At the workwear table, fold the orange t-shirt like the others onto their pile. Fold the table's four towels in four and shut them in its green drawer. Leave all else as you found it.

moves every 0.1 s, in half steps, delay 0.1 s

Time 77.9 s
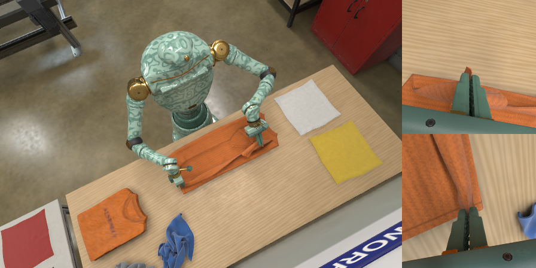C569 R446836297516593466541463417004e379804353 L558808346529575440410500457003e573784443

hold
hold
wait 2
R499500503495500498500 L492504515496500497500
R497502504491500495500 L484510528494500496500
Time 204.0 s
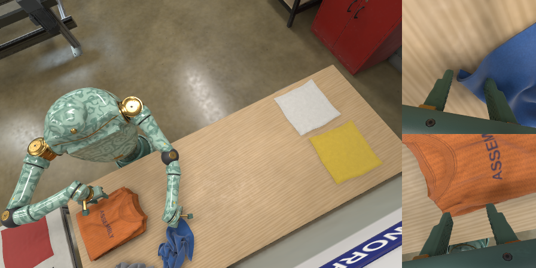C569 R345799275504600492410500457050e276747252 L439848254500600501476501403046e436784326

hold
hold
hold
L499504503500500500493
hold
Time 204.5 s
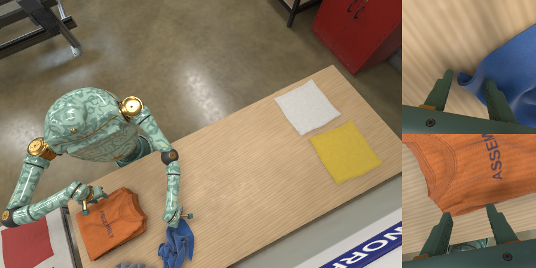C569 R345799275504600492410500457050e276747252 L439848254500600500475500403046e436785326

hold
L501502502
L501502502500500500490
L501504502500500500490
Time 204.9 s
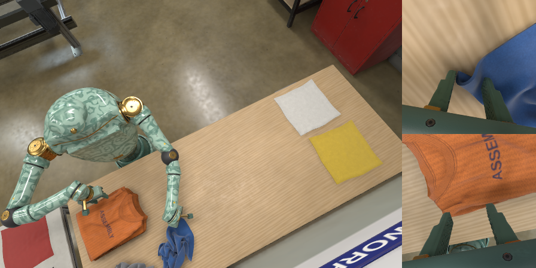C569 R345799275504600492410500457050e276747252 L439848254500600499475499403029e437785326

L499504503502500499503
hold
hold
hold
L501502502500500500492
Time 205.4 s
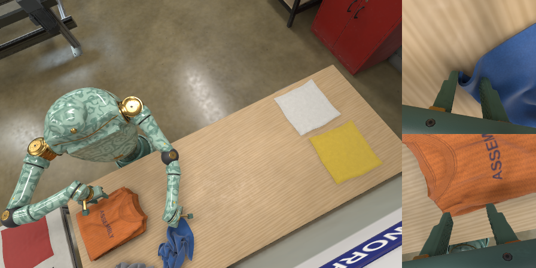C569 R345799275504600492410500457050e276747252 L439848254500600500475500403032e436785326

hold
hold
hold
L499504503502500499493
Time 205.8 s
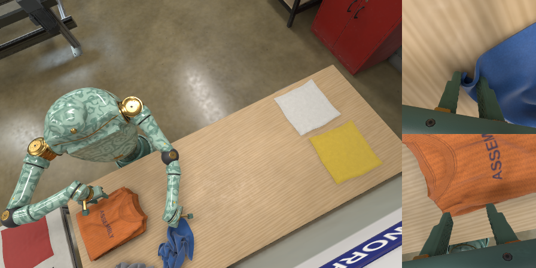C569 R345799275504600492410500457050e276747252 L439848254500600500475499403024e437785326

hold
hold
hold
L499502503500500500494
hold
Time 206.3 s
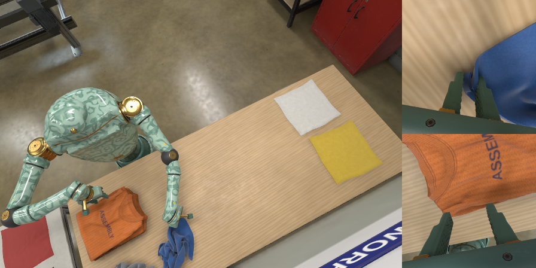C569 R345799275504600492410500457050e276747252 L439848254500600500475500403012e437785326

hold
hold
L501504502500500500495
hold
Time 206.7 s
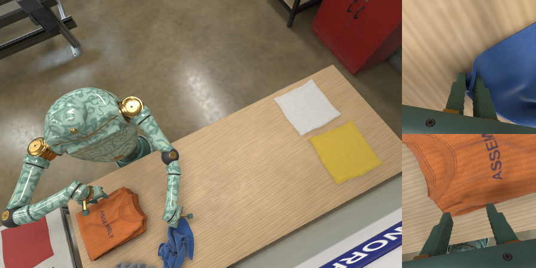C569 R345799275504600492410500457050e276747252 L439848254500600499475499403007e437785326

hold
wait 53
L500486513502504499500
L501468524502508499500
L505458529500512500500
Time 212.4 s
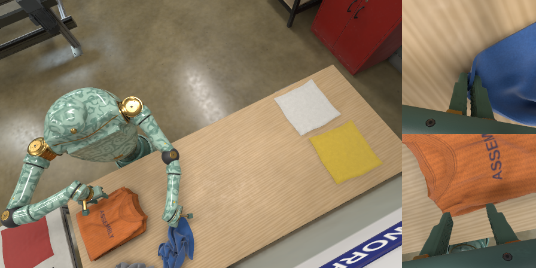C569 R345799274504600492410500457050e276747252 L439846255500600500473500404006e440785329

L503458530501512502500
L498468537503516501500
L493480546502522499500
L491488551500524500500
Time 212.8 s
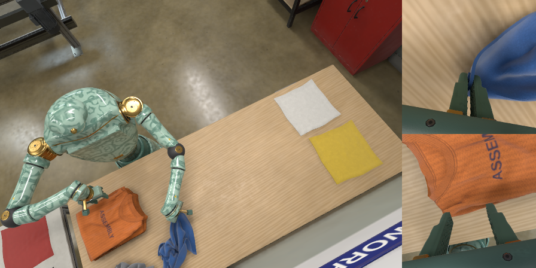C569 R345799275504600492410500457050e276747252 L440839262500600500462500407006e447785336

L493488550501522502500
L491488551503522501500
L490488549503524501500
L492486548503524501500
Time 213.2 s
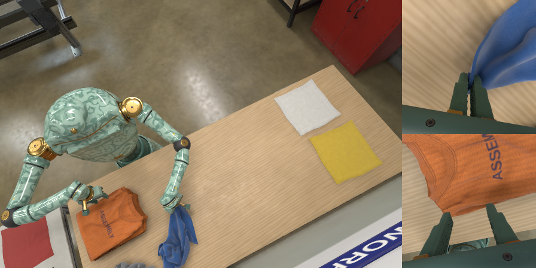C569 R345799275504600492410500457050e276747252 L438836272500600499447500415006e454785345

L493486550503524501500e521504539
L491488551500524500500
L491488551500524500500
L497490553503526501500
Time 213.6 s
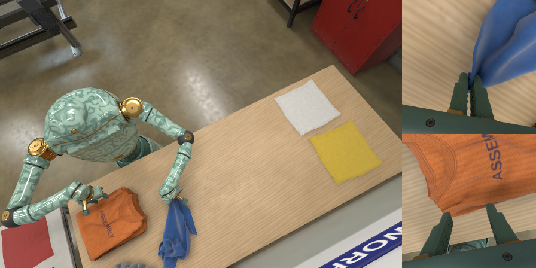C569 R345799275504600492410500457050e276747252 L436834283500600499433499426006e458786353

L502494555503530501500
L505496556503532501500
L505496556502532499500
L504494554500532500500
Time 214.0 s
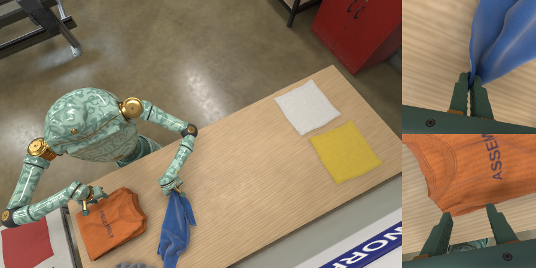C569 R345799275504600492410500457050e276747252 L437832294500600500418500442006e462785363

L502496550501528502500
L502496532503518501500
L501498511
hold
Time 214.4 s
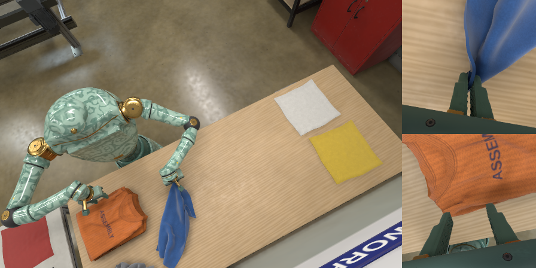C569 R345799275504600492410500457050e276747252 L437832303500600500410500457006e464783370

hold
hold
B500502500
B500507500
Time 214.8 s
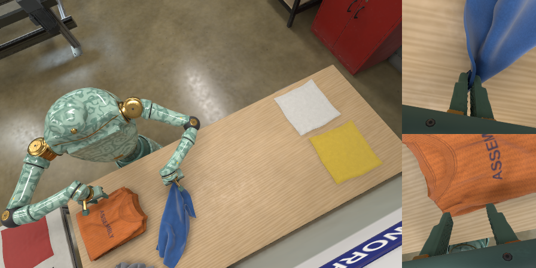C569 R345799275504600492410500457050e276747252 L438832302500600500410500457006e465783369

B499513500
L502500504 B498518500
B498523500
B498528500
